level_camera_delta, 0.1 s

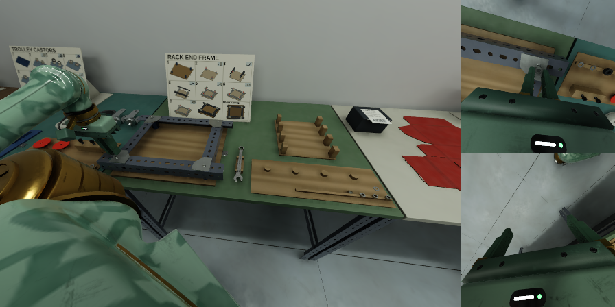R 487 241 -225, 1 100 0, -74 1 67, 110. L -388 355 360, 0 100 1, -99 0 11, 15. Base. Head 42 46. Camera 448, 0 72 70, 100 0 0

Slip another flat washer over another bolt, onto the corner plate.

R500500500 L500512500500500500497 B500500500 E499500
